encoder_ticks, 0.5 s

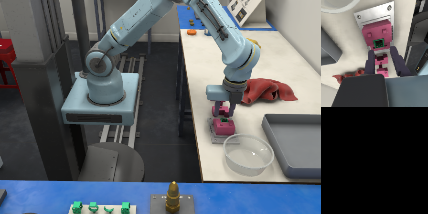R joints 8 39 -43 90 9 73 12, 507 -312 69, 0 -1 -100, -100 0 0, 33. Torso joints 377. Camera 296 -1022 583, 0 82 -58, 100 2 2
2137,2496,1560,3077,2147,2873,2180,33,377

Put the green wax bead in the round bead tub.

2139,2508,1566,3090,2167,2847,2186,33,377
